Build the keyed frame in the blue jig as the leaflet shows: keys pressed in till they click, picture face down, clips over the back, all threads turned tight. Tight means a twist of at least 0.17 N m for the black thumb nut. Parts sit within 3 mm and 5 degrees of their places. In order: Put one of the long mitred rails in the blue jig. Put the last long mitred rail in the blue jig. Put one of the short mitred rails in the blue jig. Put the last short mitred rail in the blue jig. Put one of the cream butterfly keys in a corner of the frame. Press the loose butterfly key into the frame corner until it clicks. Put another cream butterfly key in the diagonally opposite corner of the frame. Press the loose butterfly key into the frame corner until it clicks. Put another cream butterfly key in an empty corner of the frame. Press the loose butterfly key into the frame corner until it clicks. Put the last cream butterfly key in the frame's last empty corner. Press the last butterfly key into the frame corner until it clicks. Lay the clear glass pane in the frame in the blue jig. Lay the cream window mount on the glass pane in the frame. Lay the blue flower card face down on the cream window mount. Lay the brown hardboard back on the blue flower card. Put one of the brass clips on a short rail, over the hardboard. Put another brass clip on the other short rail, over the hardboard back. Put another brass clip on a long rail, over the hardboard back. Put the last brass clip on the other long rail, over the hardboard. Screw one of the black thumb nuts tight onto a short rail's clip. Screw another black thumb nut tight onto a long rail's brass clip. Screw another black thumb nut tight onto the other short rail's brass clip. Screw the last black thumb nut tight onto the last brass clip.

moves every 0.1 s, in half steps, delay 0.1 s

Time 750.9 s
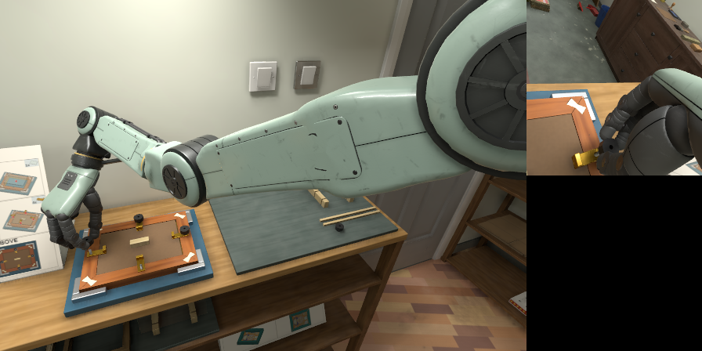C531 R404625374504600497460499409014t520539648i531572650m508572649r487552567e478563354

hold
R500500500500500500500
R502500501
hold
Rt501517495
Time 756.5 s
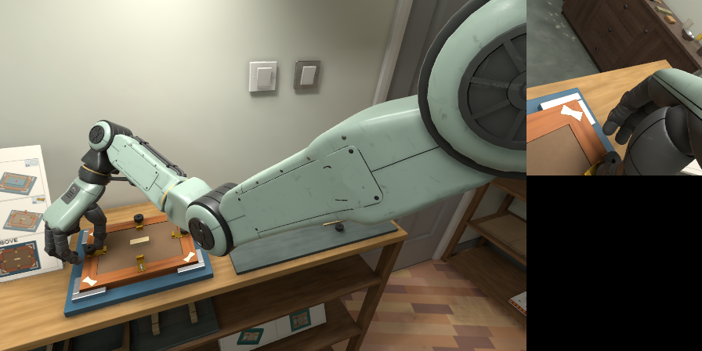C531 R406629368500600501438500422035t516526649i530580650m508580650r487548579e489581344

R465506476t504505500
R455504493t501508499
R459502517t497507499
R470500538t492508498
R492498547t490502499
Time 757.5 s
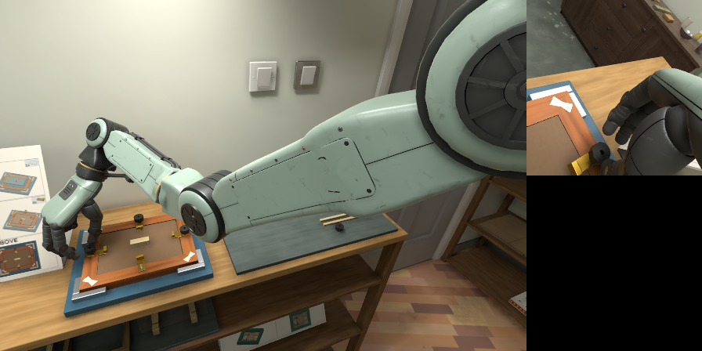C531 R404629373500600500438500422029t514532648i530580650m508580650r487548579e485577347

R500504458t504497501
R477506460t505501500
R465506476t503504500
R456504495t501508499
R461502518t497508499
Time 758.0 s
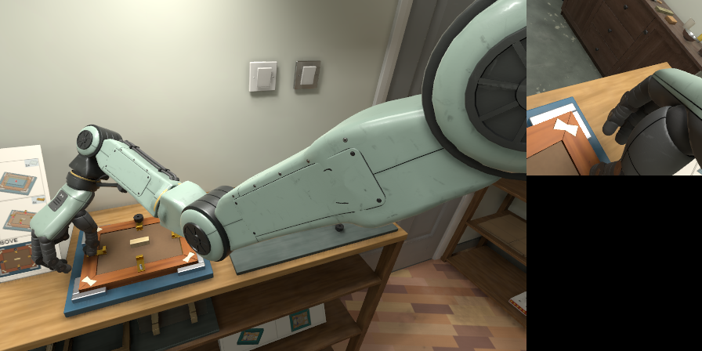C531 R401630364501600500438501422036t528524650i530580650m508580650r487548579e485579342

R468500537t492509499
R488500547t490505499
R514500546t488497500
R537498532t492494501
R548494513t495490502
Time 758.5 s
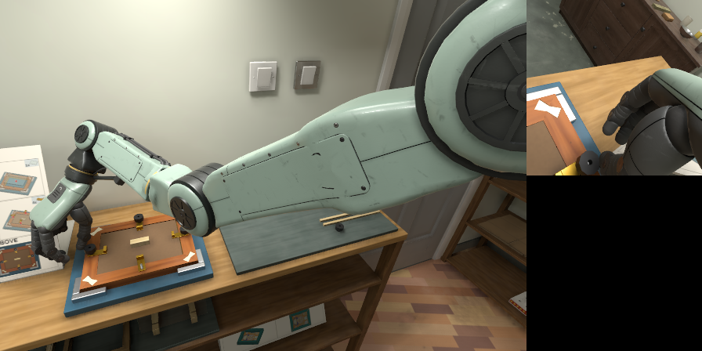C531 R399630372500600500438500422021t517540647i530580650m508580650r487548579e482573347

R537496501t500491502
Rt503493501
Rt504498500
R496500500t504501500
Rt503502500
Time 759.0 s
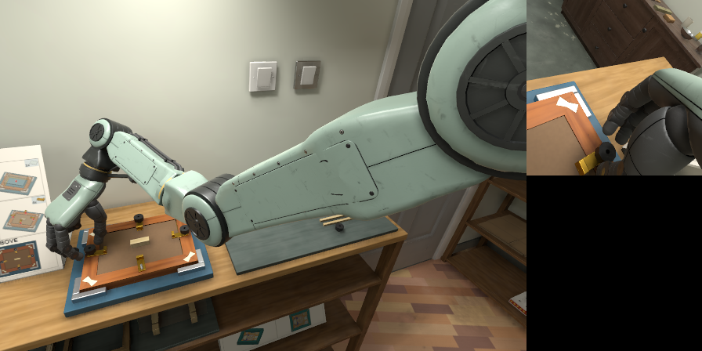C531 R405630373500600500438500422031t517530649i530580650m508580650r487548579e487578347

Rt502502500
R502498501
R511494502500492500500
R525488506500484500500
R541488509500472500500
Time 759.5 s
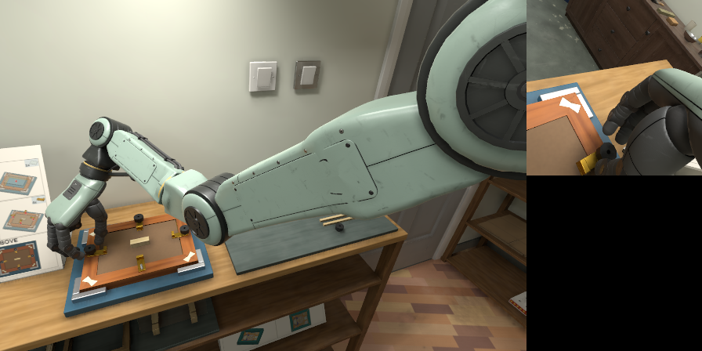C531 R406629373500600500441500419029t519532649i530580650m508580650r487548579e487578347

R557496511498462499500
R554506512498464499500
R543516510498470499500
R526520507501482498500
R510520506501494498500
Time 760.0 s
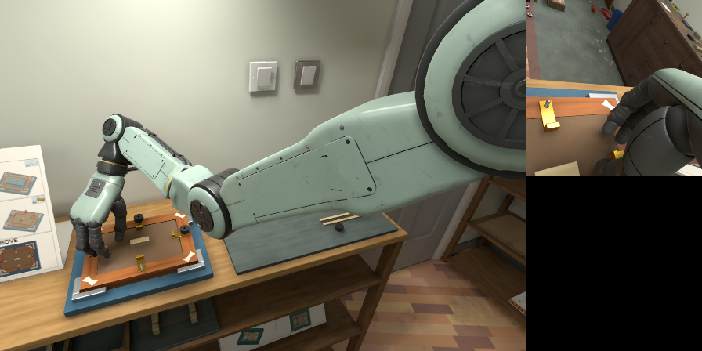C531 R419630376499600500468500405029t519532649i530580650m508580650r487548579e489577350

R500512504
R497504505
R499500506
hold
hold
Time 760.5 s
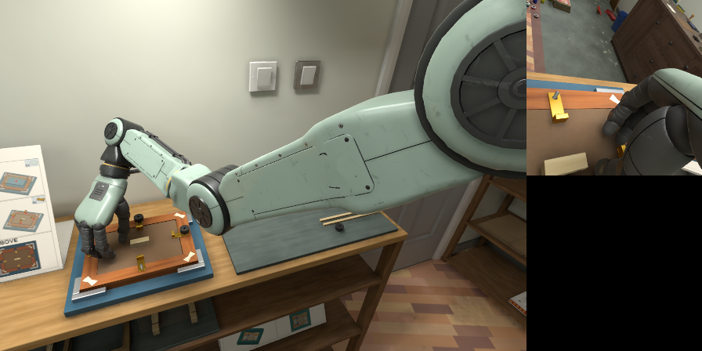C531 R419632377500600500468500405029t519532649i530580650m508580650r487548579e488576351

R500500500
R500496500
R502490497
R493482493500506500500
R477476491500516500500
R460482489500528500500
